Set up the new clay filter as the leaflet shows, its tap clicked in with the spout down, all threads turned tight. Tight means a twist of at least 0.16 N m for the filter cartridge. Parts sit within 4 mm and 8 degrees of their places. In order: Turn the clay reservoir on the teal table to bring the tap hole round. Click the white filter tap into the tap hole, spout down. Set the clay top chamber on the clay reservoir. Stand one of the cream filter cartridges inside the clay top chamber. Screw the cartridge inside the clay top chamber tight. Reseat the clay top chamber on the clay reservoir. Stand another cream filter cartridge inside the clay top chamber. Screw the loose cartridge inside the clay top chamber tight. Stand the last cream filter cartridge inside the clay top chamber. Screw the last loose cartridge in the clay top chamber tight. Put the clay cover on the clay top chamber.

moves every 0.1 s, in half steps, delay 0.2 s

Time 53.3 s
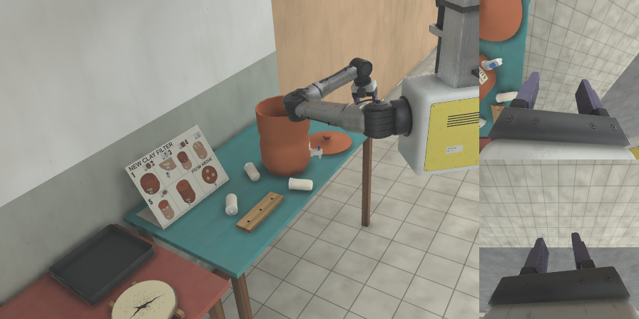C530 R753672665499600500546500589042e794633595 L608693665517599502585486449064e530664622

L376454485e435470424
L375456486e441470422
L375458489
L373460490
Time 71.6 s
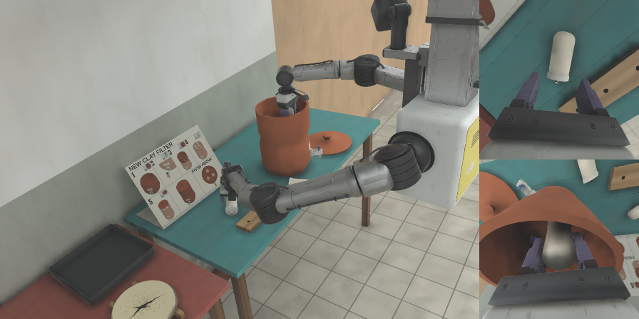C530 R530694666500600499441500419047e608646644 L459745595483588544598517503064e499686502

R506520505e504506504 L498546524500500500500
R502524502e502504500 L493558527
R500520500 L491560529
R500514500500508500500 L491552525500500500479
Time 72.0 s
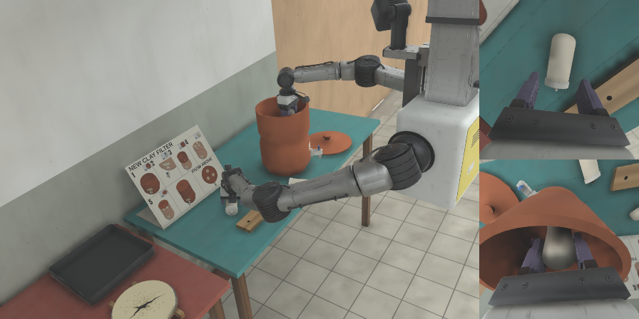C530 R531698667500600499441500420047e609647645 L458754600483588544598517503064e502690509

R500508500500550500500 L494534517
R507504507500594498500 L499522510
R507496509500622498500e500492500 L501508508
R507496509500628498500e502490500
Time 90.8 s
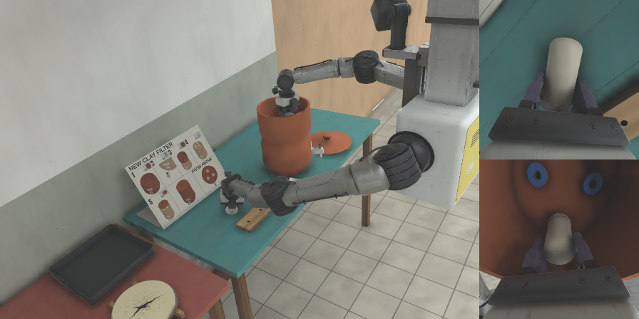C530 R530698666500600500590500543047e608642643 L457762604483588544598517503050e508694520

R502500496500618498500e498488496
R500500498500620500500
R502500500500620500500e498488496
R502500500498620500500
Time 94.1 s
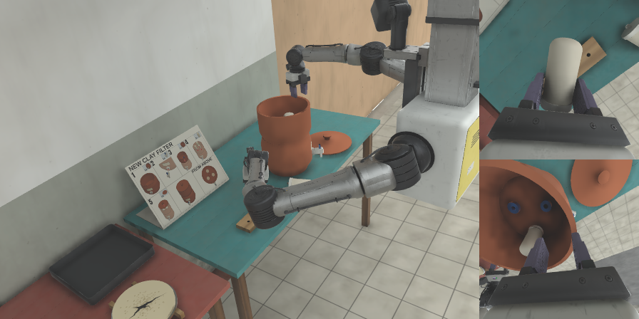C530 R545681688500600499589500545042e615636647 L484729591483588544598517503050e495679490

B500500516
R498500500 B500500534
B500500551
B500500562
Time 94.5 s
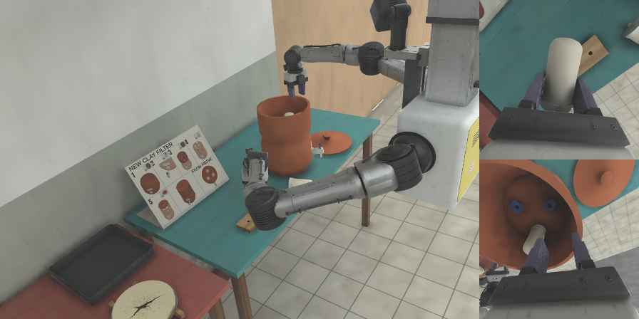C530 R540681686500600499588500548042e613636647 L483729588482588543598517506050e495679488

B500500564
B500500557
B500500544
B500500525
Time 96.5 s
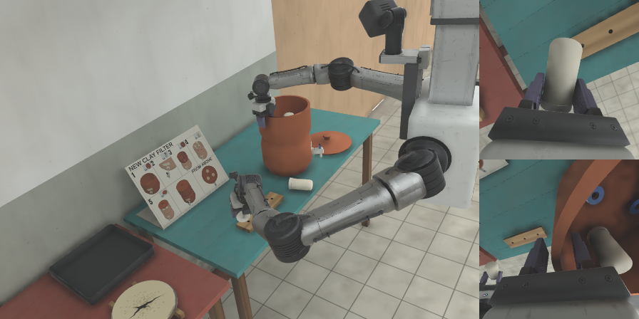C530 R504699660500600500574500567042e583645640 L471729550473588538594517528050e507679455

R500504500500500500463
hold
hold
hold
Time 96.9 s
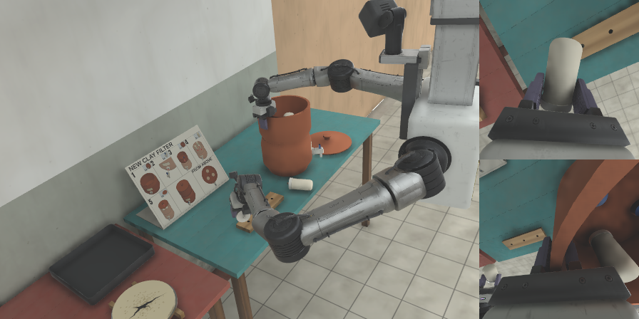C530 R504702660500600500574500567011e583647641 L471729550473588538594517528050e507679455

hold
R503492503497500503500
R505484504495500507500e516482515
R511468511489500513500
R515452516482500519500
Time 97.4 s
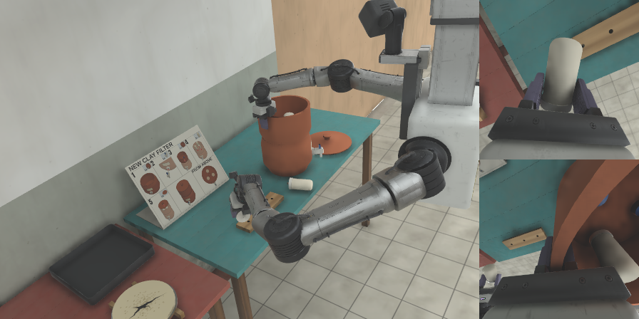C530 R504701660499600500574501567011e583646641 L471729550473588538594517528050e508679455

R519444522479500522500
R521442523479500522500
R525444524479500522500
R526444527478500524500
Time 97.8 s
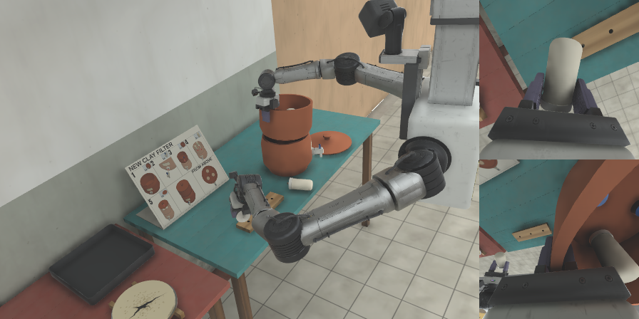C530 R507693663487598488573517566011e593642649 L471729550473588538594517528050e507679455

R527446530478502524500
R529448530480502524500
R532452529481500523500
R532452529481500523500e555496530
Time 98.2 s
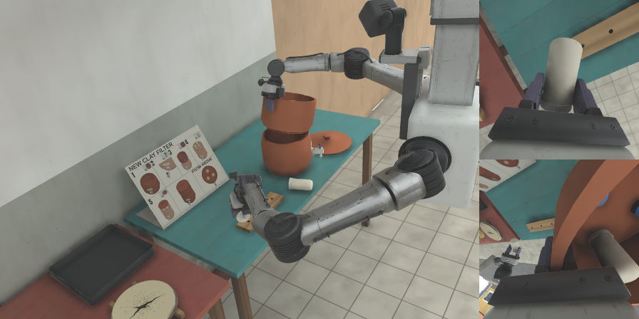C530 R512684667474594477570535563011e601641655 L471729550473588538594517528050e507679455

R526450527482500519500
R521444523486500514500
R510442512493496508500
R503440503500490500500
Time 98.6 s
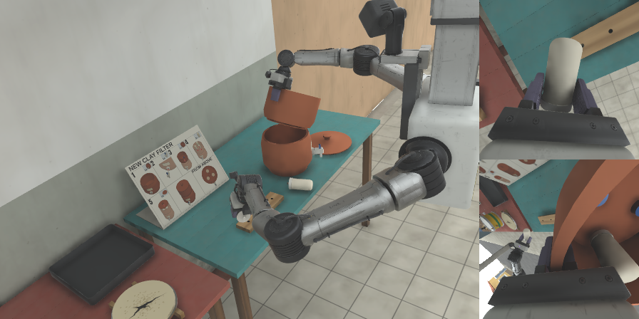C530 R519676672461585464562553557011e613641661 L471730550473588538594517528050e507679455

R499436502506482496500
R502448505511478494500
R502466505512482492500
R502482505511490494500
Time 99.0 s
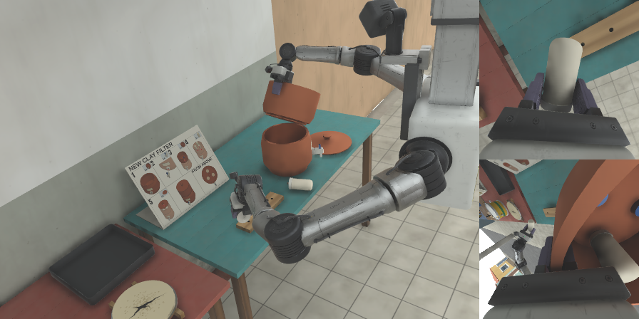C530 R519669672463582457555557561011e612640661 L471729550473588538594517528050e507679455

R500484504509496493500
hold
R499482508510500491500
R501482509512500490500
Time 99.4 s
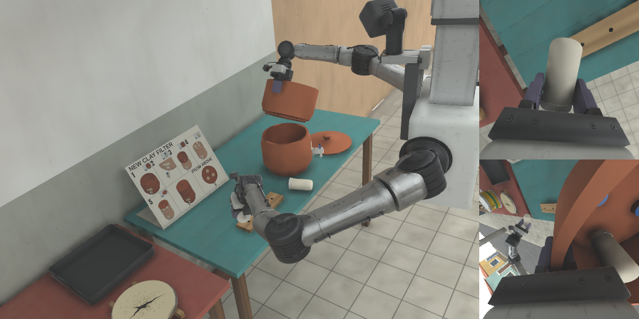C530 R520668671466583456551555566011e609640659 L471730550473588538594517528050e507679455

R502482507
R502482507512500492500
R499482508512498492500
hold
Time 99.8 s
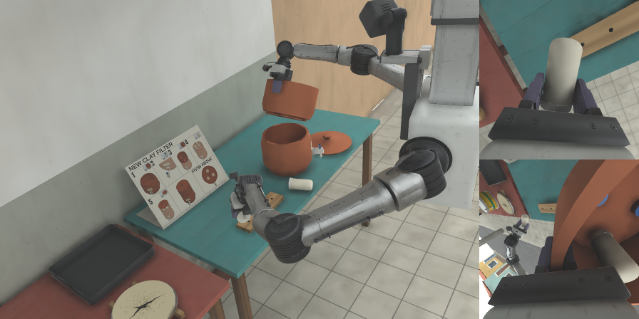C530 R520668671468585458552553567011e608639659 L471730550473588538594517528050e507679455

hold
hold
R502482507
R502484507
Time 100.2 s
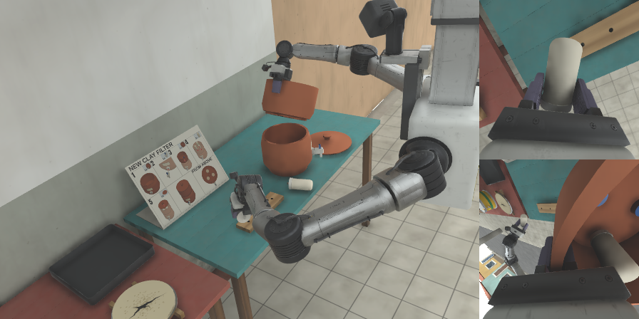C530 R520668671469585458552552568011e608639659 L471730550473588538594517528050e507679455

R501488509
R500496511
R502506511508498495500
R501510509e509510505
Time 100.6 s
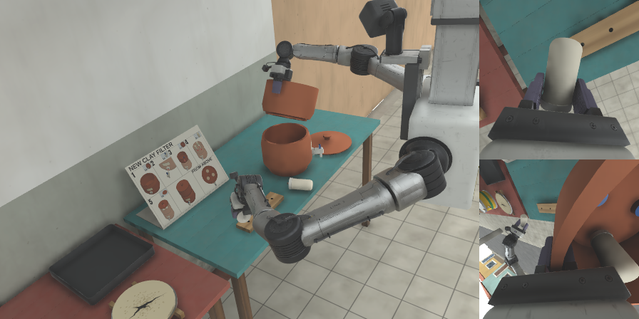C530 R520669671469585458552552568011e608639659 L471730550473588538594517528050e507679455

R502510507e507508503 Le498502499
R497506503510500491500e498496495
R491508495516498487500e489490489
R485502488521498484500e484480485
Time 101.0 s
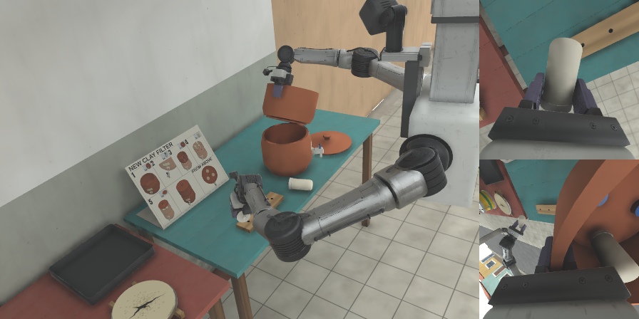C530 R520676671468585458551553568011e609644660 L471730550473589538594517528050e508679455

R480510484522498483500e479482481 Le496510499
R483510483522498483500e477484481
R483510483524498483500e477484481
R483508483522500483500e477482481
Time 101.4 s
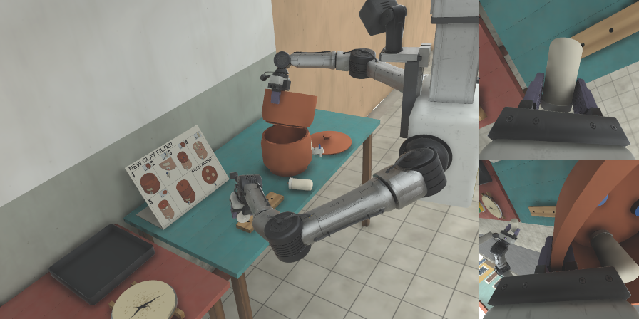C530 R517680668474590465554543572011e607643659 L471730550473588538594517528050e508679455

R482514487524500481500e474486479 Le496510499
R484514485524498481500e474486479
R484516485524498481500e473488477 Le496506499
R484514485522498483500e469486473
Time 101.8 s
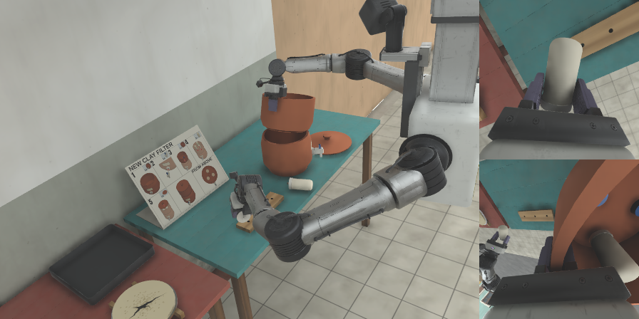C530 R514686663482595476557530576011e602642656 L471730550473588538594517528050e508678455

R483520489524500481500e468492471
R485514490522500483500e473490477
R486518491524498481500e471494474 Le500506500
R490514492522498483500e474494473
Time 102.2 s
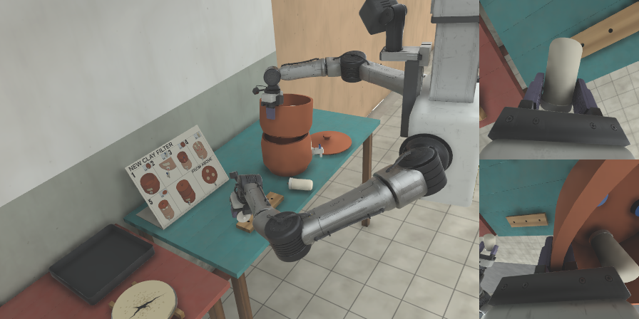C530 R511693659490599486559517579011e596642652 L471729550473588538594517528050e508678455

R491514495521498484500e477496476 Le497514497
R493504497516500487500e482490480
R492506499516500485500e481496478 Le496504499
R494500500513500488500e485492484
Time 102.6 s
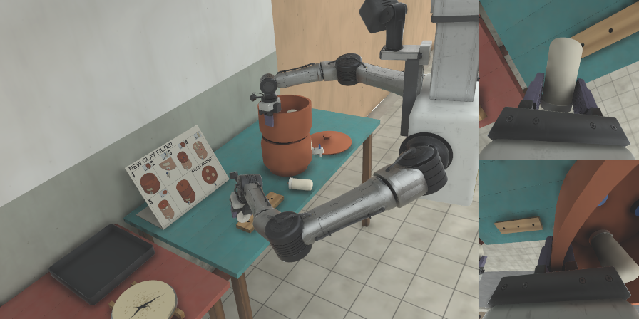C530 R509699656497600496560505580011e591643649 L471730550473588538594517528050e508678455

R496500500513500488500e487496484 Le494510498
R497490501510500491500e495488490
R499490504510500491500e495492490 Le494510498
Re498486493 Le494502498
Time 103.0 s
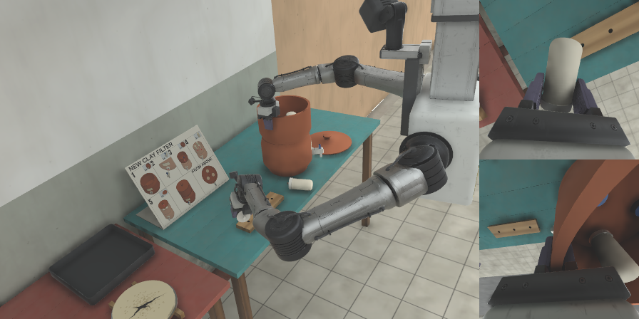C530 R508702655500600500560500580011e588644646 L471730550473588538594517528050e508678455

Re497490492 Le493510497
Re498490493 Le491504496
Re497490492 Le491502496
hold
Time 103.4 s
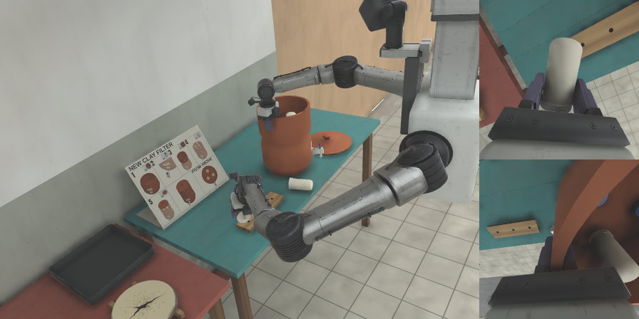C530 R508702655500600500559500581011e588645646 L471730550473588538594517528050e509679456

hold
R500502506500500500512
hold
hold
hold
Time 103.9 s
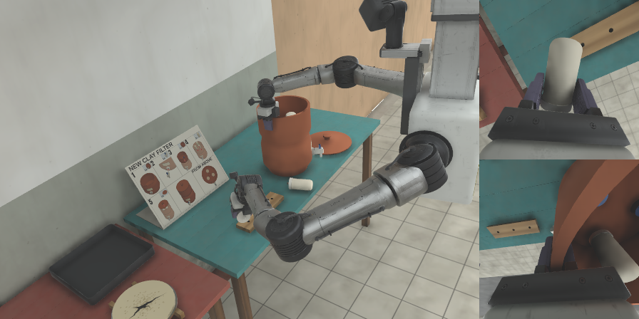C530 R508702655500600499560501580011e588645646 L471729550473588538594517528050e509679456

hold
hold
R501498498500500500519 L501494503503498503500
R500484500 L505488510511496506500
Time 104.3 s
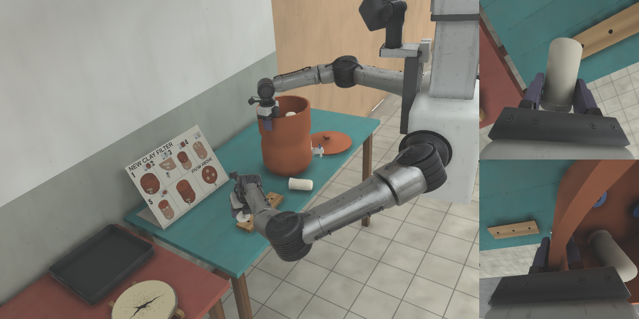C530 R508702656500600500560500580023e588645646 L471729551473588538594517528050e509679456

R500460500 L511480521520492514500
R498436499 L519468533532486523500
R497422486 L527456542543482527500
R496422466 L529450547551480530500
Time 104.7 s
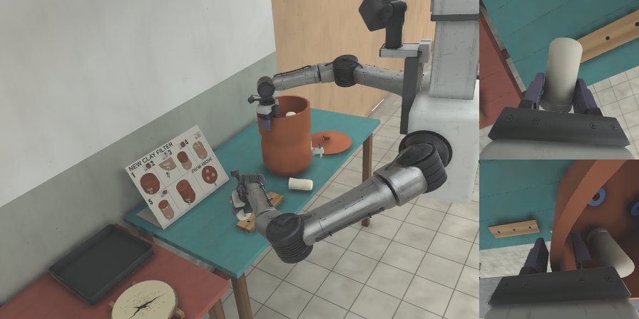C530 R508698656500600500560500580042e589643646 L472727553467584543593520532050e509680454

R490432436499500497526e494456483 L529448547552482531500
R484442406497502497500e478460472 L532448546554484531500
R480456383496504494500e469470463 L532446546555486530500
R475466375494506493500e462480453 L532448544555486530500
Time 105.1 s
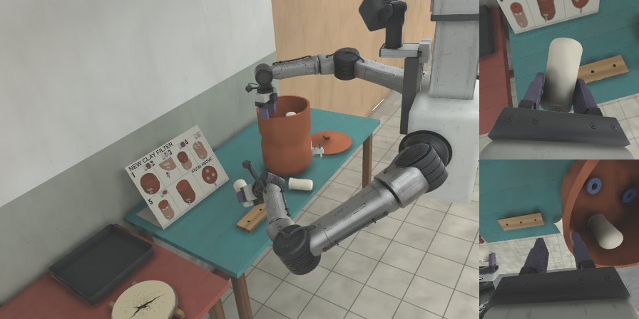C530 R507683649500600500560500580042e588635645 L478718562446557561582523552050e514690452

R472474372493506491500e456486442 L532446544557488530500
R469480373493506491500e450492434 L534446545557490530500
R469486373493506491500e451494428 L533446543555494530500
R467492372492506493500 L532448540553496529500
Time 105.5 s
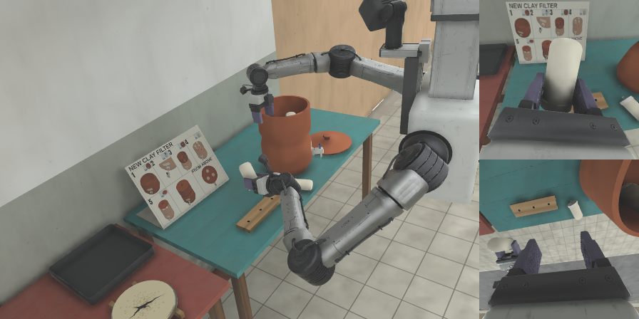C530 R502675624505600496563500578068e581630635 L484707571431518570573515567050e524708458

R467496374494506493500 L528458532545498523500
R469504379495506492500 L522472521532498517500
R473506398494506493500 L513484511517498511500
R479506426495504496500 L503492503
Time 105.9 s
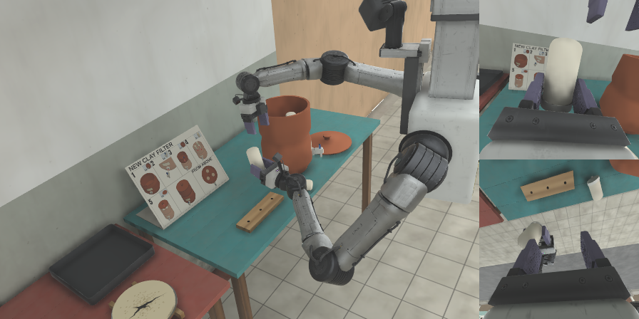C530 R495673598510599491566500575068e570630620 L491697579429479567569502573050e539725470

R489502462
hold
R498500499500502500500
R499500502
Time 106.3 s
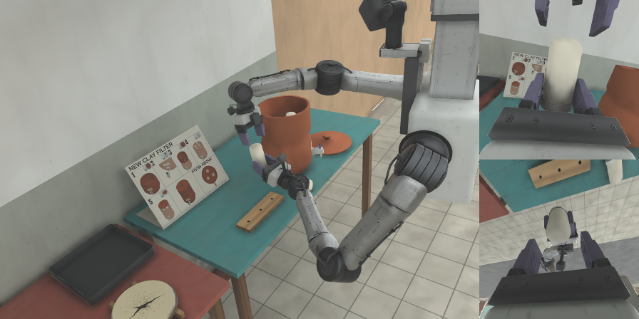C530 R491674582514598488568499573068e564633606 L492695580430471565568500573050e544728473

hold
hold
hold
L500498500502500501500
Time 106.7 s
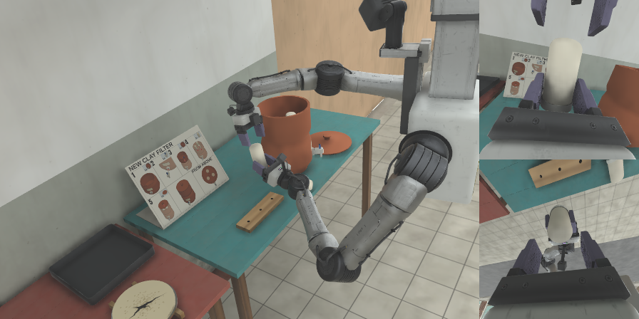C530 R491674582514598488569499573068e564633606 L492695580430471565568500573050e544728473

hold
hold
B499499501
B498491507
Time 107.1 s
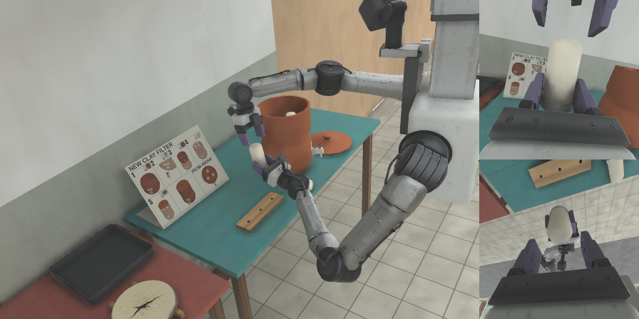C530 R491674582514598488569499573068e564633606 L492695580430470565568499573050e544728473

B496476517
B494463527
B492459530
B492467524
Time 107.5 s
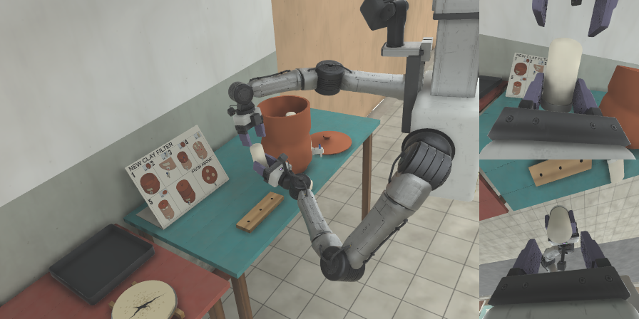C530 R492674581514598488566500575068e564633608 L494695580428470563566500575050e547728474

L498498495 B495483513
hold
hold
hold
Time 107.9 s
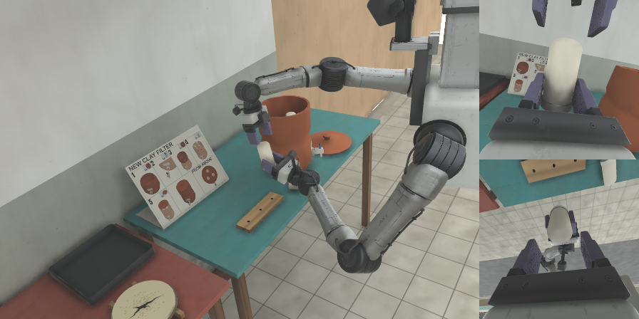C530 R498674583515598489562499578068e567633614 L500695582424471558561499579050e559728479

hold
hold
hold
hold
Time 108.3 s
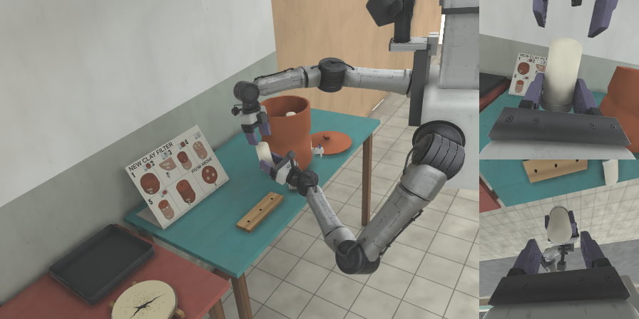C530 R497674583515598489562499578068e567633613 L499695581424470558561499579050e559728479

R502516501
R504532502500498500500
R506550501
R506556496500500500475
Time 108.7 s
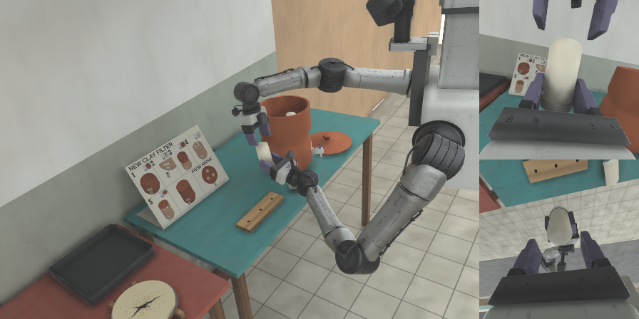C530 R497677583515598489562499579068e567635614 L498695581424470558561499579050e559728479

R506548496
R504530497
hold
R500504500
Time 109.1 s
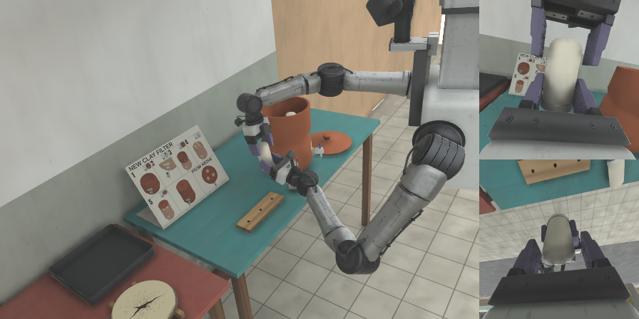C530 R498687582515598489562499579068e567640617 L499695581424470558561499579050e559728479

hold
R500500500
hold
hold
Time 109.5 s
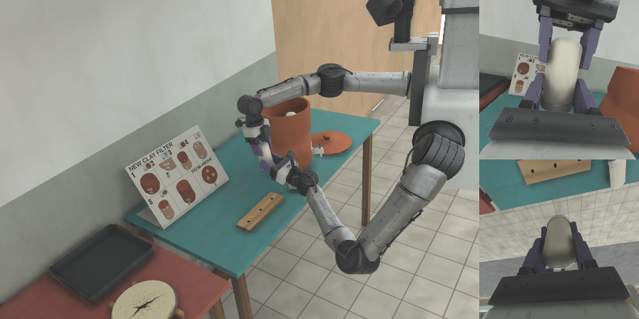C530 R498687582515598489562499579046e567640617 L499695581425470559561499579050e559728479

R500500500500498500496 L498500499500500500512
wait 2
R500500500500500500500 L500500500
hold
R500498500
L506502496500500500508
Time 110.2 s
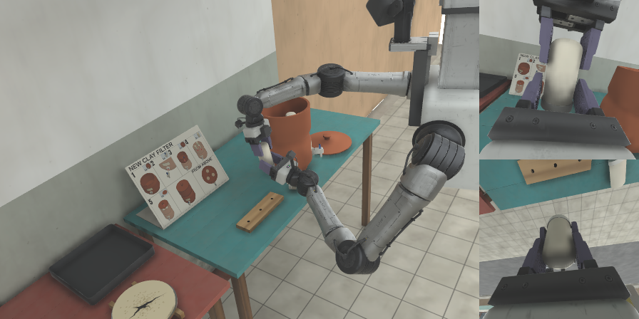C530 R498687582515598489561500579046e567640617 L498695581424470558561500579059e559728479

L513506491
R500496509499492502500 L529512481498500499500
R500490522498480504500 L548518470496500500500
R501478547495458506500 L563528480481500502494
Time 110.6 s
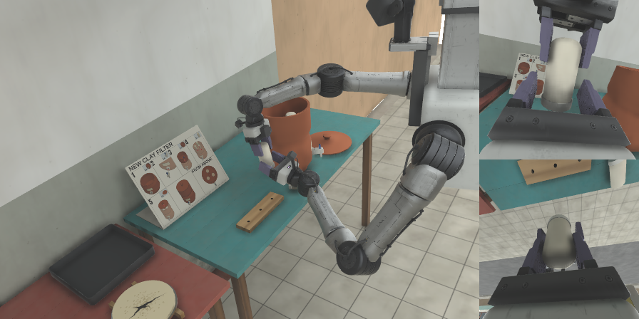C530 R498687582515598489562500579046e567640617 L500695580424470558561499579070e560728478

R503464577493432510500e517478542 L573534505462500504500e497494470
R504450602492412512500e525472554 L572538530444502506500e466478488
R506440612493402514500e529472559 L566540552429504510500e446464511
R510440612493398514500e531474560 L553542561421508513500e431454531
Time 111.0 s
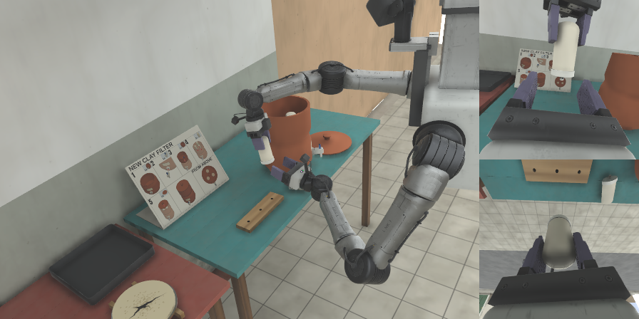C530 R499683591513599490536505593046e569638623 L512701577425478562561511578070e563730471

R515440612494394513500e535474557 L541542562418514513500
R518442613494394513500e534476554 L527542560419520512500
R518446613495394511500e535482551 L517540557421526513500
R520456614497396512500e534486550 L509540555422532513500
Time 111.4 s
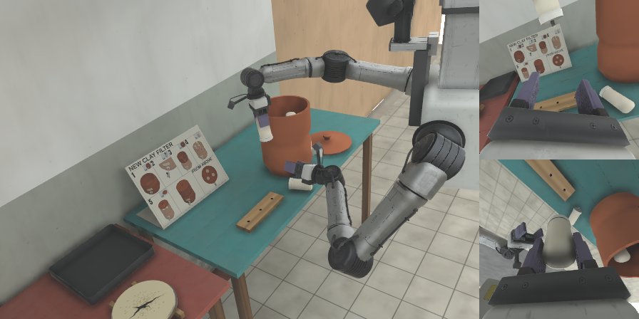C530 R501671614510599493466510593046e576633635 L524709588429507570562553558064e551721476

R522466615497396510500e534488545 L501542552424538514500
R521480617498396508500e532494540 L498542550427544513500
R520494619500396509500e530502539 L493542550432548512500
R518510618500400509500e527510535 L490542548435552511500
